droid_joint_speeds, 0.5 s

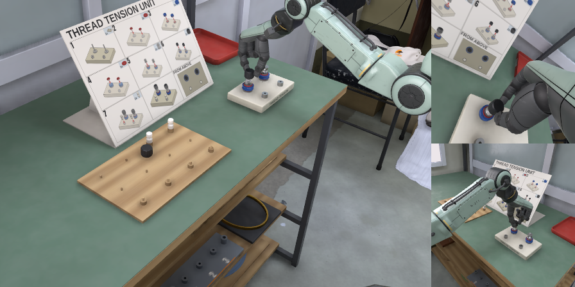R joints 0 15 100 -6 -78 8, 670 -6 91, 1 -1 -100, 99 -16 1, 6, tips 17 39 148, 21 74 149, 9 54 76, -13 51 68. Torso joints 761. Camera 4 1029 721, 48 -64 -59, -77 -63 6

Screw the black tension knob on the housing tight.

[-0.02, 0.00, 0.00, -0.01, -0.01, 0.01, 0.97, -0.026, -0.040, 0.013, -0.005, 0.032, 0.010, 0.000, 0.000, 0.000, 0.000, 0.000, 0.000, 0.000]
